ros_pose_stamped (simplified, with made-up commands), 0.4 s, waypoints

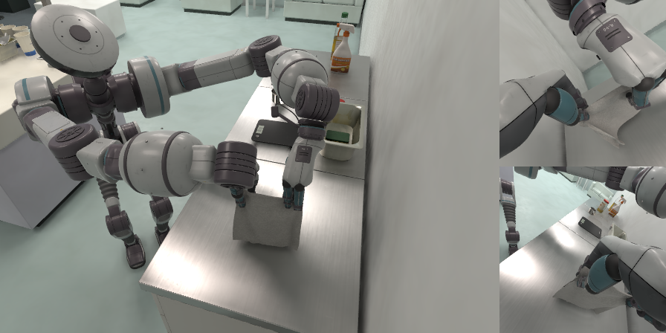R 787 255 175, -1 1 -100, -73 68 1, 0, tips 21 47 153, 30 63 155, 5 59 153. L 882 349 207, 0 0 -100, -74 67 0, 0, tips 22 -47 154, 30 -64 155, 6 -60 154. Camera 1319 -8 805, -67 36 -66, 47 88 0
right_pose: {position: {x: 0.7866, y: 0.2552, z: 0.1755}, orientation: {x: 0.400, y: -0.917, z: -0.005, w: 0.003}}
right_gripper: {position: 0.0000}
right_thumb: {thumb_x: 0.0206, thumb_y: 0.0466, thumb_z: 0.1533}
right_index: {index_x: 0.0301, index_y: 0.0629, index_z: 0.1550}
right_middle: {middle_x: 0.0050, middle_y: 0.0591, middle_z: 0.1531}
left_pose: {position: {x: 0.8818, y: 0.3488, z: 0.2071}, orientation: {x: -0.405, y: 0.915, z: 0.000, w: 0.001}}
left_gripper: {position: 0.0000}
left_thumb: {thumb_x: 0.0215, thumb_y: -0.0469, thumb_z: 0.1543}
left_index: {index_x: 0.0301, index_y: -0.0643, index_z: 0.1554}
left_middle: {middle_x: 0.0058, middle_y: -0.0598, middle_z: 0.1540}

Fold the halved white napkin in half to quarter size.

right_pose: {position: {x: 0.7286, y: 0.3035, z: 0.1774}, orientation: {x: 0.406, y: -0.914, z: -0.006, w: 0.004}}
right_thumb: {thumb_x: 0.0260, thumb_y: 0.0836, thumb_z: 0.1359}
right_index: {index_x: 0.0277, index_y: 0.0369, index_z: 0.1420}
right_middle: {middle_x: 0.0068, middle_y: 0.0498, middle_z: 0.1472}
left_pose: {position: {x: 0.8242, y: 0.3969, z: 0.2095}, orientation: {x: -0.404, y: 0.915, z: -0.001, w: 0.001}}
left_gripper: {position: 0.0006}
left_thumb: {thumb_x: 0.0265, thumb_y: -0.0868, thumb_z: 0.1353}
left_index: {index_x: 0.0282, index_y: -0.0365, index_z: 0.1425}
left_middle: {middle_x: 0.0069, middle_y: -0.0493, middle_z: 0.1484}
